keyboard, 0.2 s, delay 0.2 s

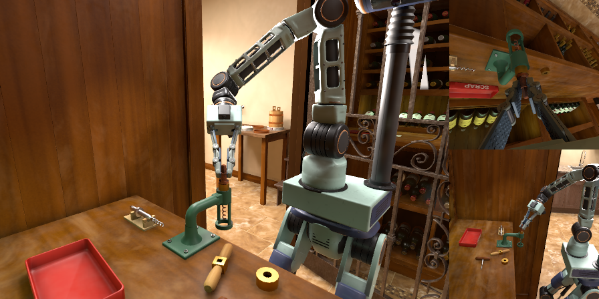R -3 193 623, -1 71 -71, 100 1 0, 13. Base. Camera 338, 0 23 97, 100 0 0

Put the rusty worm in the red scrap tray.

> r45 x13
